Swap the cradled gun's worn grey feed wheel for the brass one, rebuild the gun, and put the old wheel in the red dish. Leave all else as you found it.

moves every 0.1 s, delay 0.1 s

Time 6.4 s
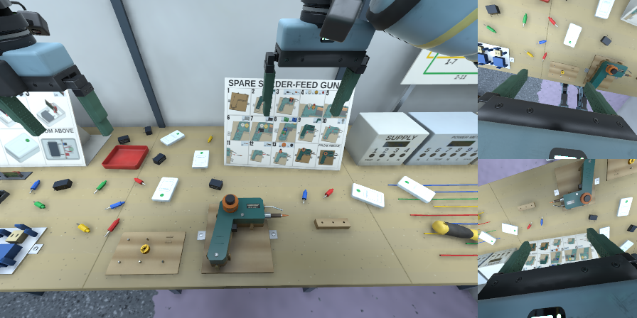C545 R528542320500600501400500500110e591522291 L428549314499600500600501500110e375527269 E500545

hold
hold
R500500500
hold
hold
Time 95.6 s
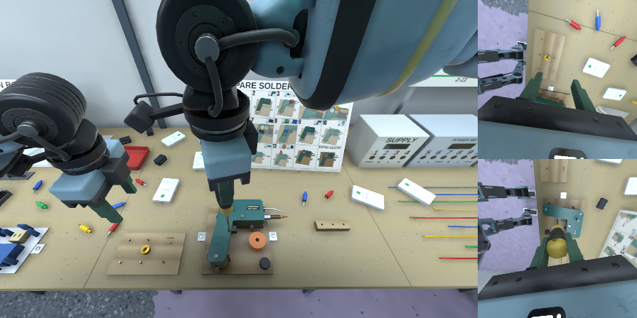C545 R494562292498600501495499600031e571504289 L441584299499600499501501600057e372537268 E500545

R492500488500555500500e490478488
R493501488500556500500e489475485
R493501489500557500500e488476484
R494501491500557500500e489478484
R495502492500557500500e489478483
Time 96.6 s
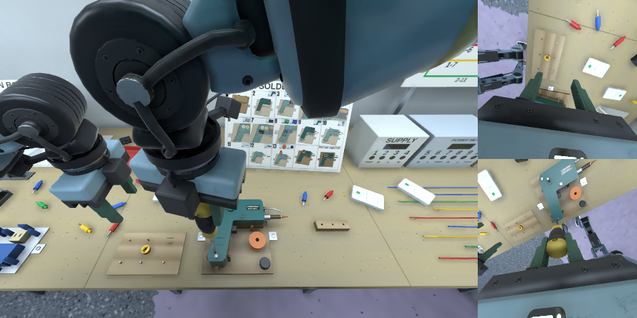C545 R488564283500600502595500467031e561487277 L441584299500600499501501600057e372537268 E500545

hold
R500500500
R500500499500500500500
hold
hold
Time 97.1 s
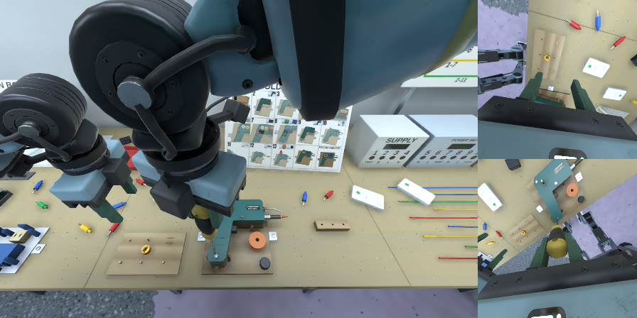C545 R488564282500600502592500462031e561487277 L441584299499600499501501600057e371537268 E500545

R500502500e501505504
R500504500e502508507
R501507499e502509508
R501509499500499500500e501510509
R500508499500493500500e502515512
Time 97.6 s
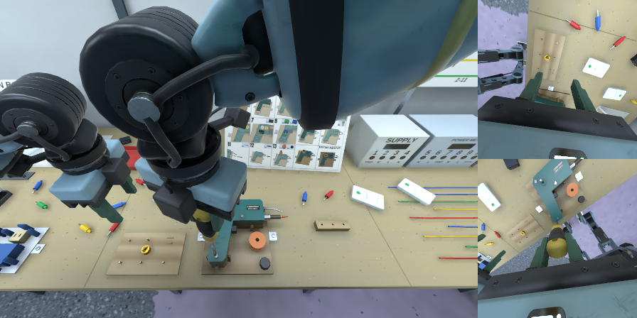C545 R488567282500600502593500463031e562491281 L441584299499600499501501600057e371537268 E500545

R500505500500484500500e504519514
R500503499500469500500e505521515
R500503499499456500500
R500503500499448500500
R500502500499444500500
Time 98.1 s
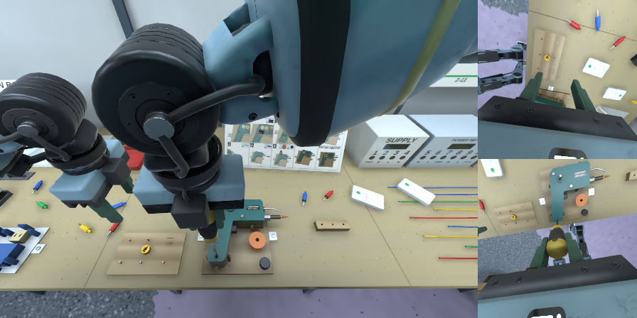C545 R488568282500600503597500526031e564501288 L441584299499600499501501600057e371537268 E500545

R500502499499443500500e502519510
R500502499499443499500
R500502499499442499500
R500502500499442499500
R501502500499442499500e501516507
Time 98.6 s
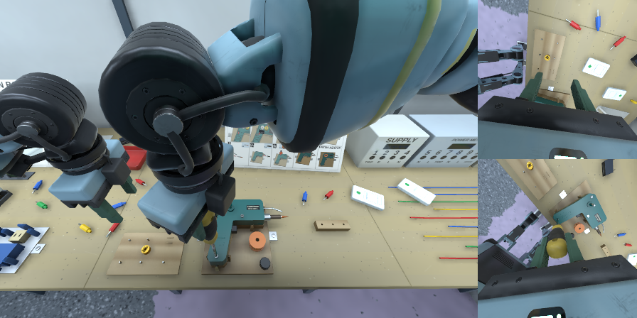C545 R488568282499600502522498598031e564512293 L441584299499600499501501600057e372537268 E500545

R501502500499442499500
R501502499500445499500e500510504
R500502499500449499500
R500502500500448499500e499511504
R500502500500444500500
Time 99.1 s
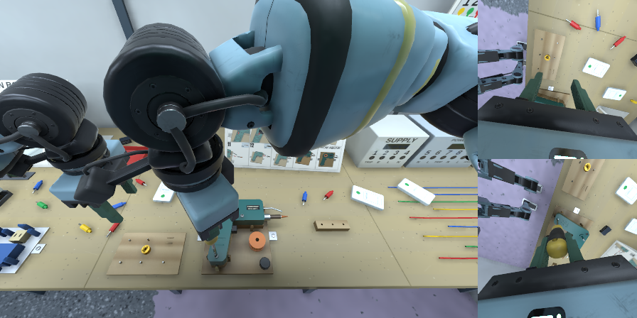C545 R488568282499600500427499568031e564518296 L441584299499600499501501600057e371537268 E500545

R500502500500442500500
R500502500500442500500
R500502500500443500500e497512503
R500502500500443500500
R500502500500448500500
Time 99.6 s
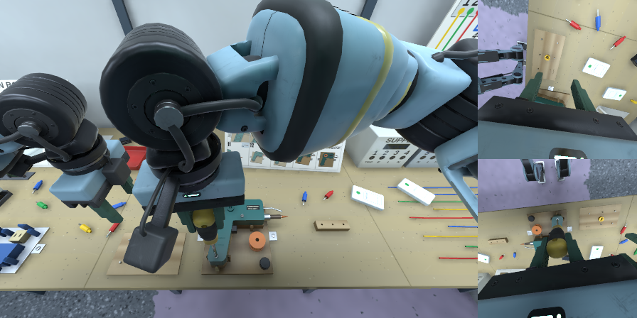C545 R488568282501600500406501466031e562526298 L441584299499600499501501600057e371537268 E500545

R500501500500456501500
R500498500500474501500
R499495500500495501500
R499492500500517500500
R499491500500537500500e503485497
